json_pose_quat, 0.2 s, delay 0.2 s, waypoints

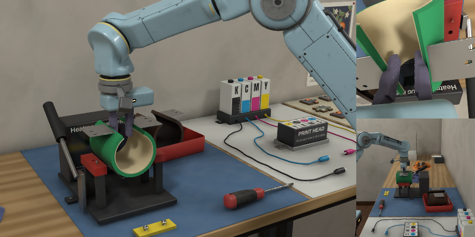R 472 404 161, 0 0 -100, -2 100 0, 22. Camera -409 760 497, 83 -47 -31, -49 -87 0
{"arm": {"position": [0.472, 0.404, 0.161], "rotation": [0.000, 0.011, -1.000, -0.002], "gripper": 0.022}}

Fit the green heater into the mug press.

{"arm": {"position": [0.472, 0.403, 0.141], "rotation": [0.000, 0.009, -1.000, -0.002], "gripper": 0.028}}
